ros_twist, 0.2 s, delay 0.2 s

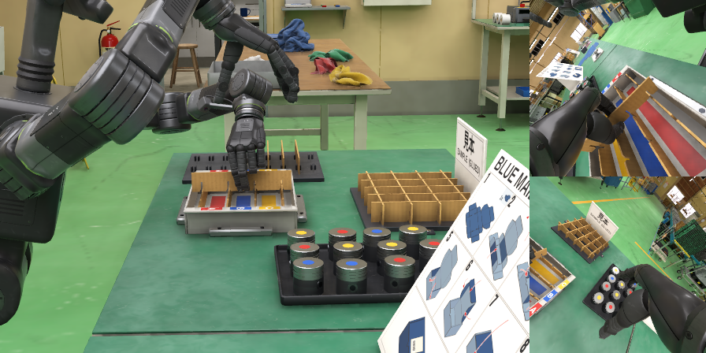R 447 -228 274, 0 0 -100, 100 0 0, 96, tips 15 -12 123, 21 106 124, 4 106 125, -13 107 122, -28 104 102. L 462 38 47, 3 -17 -99, 33 93 -15, 0, tips 14 -39 122, 17 -54 123, 4 -52 124, -10 -40 65, -21 -39 60. Base. Camera 233 -1532 486, 17 95 -26, 98 -18 -2

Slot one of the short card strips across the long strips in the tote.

right_twist: {linear: {x: 0.000, y: 0.000, z: 0.000}, angular: {x: 0.00, y: 0.00, z: 0.00}}
right_gripper: {position: 0.096}
right_thumb: {thumb_x: 0.000, thumb_y: 0.000, thumb_z: 0.000}
right_index: {index_x: 0.000, index_y: 0.000, index_z: 0.000}
right_middle: {middle_x: 0.000, middle_y: 0.000, middle_z: 0.000}
right_ring: {ring_x: 0.000, ring_y: 0.000, ring_z: 0.000}
right_little: {little_x: 0.000, little_y: 0.000, little_z: 0.000}
left_twist: {linear: {x: 0.000, y: 0.001, z: -0.025}, angular: {x: 0.01, y: 0.03, z: 0.00}}
left_gripper: {position: 0.000}
left_thumb: {thumb_x: 0.000, thumb_y: 0.000, thumb_z: 0.000}
left_index: {index_x: 0.000, index_y: 0.000, index_z: 0.000}
left_middle: {middle_x: 0.000, middle_y: 0.000, middle_z: 0.000}
left_ring: {ring_x: 0.000, ring_y: 0.000, ring_z: 0.000}
left_little: {little_x: 0.000, little_y: 0.000, little_z: 0.000}
cmd_vel: {linear: {x: 0.000, y: 0.000}, angular: {z: 0.00}}
